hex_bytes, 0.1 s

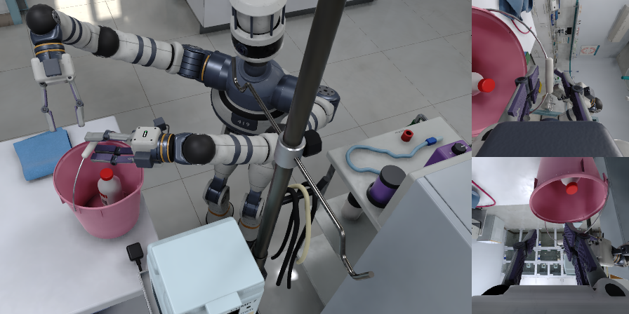R -324 764 678, 25 66 -71, 95 0 33, 49. L -242 769 617, -98 17 12, -17 -98 5, 42. Camera 1966, 7 78 62, 100 -8 0

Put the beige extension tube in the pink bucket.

7F18078038207CF75D96880881B72784984A831A73
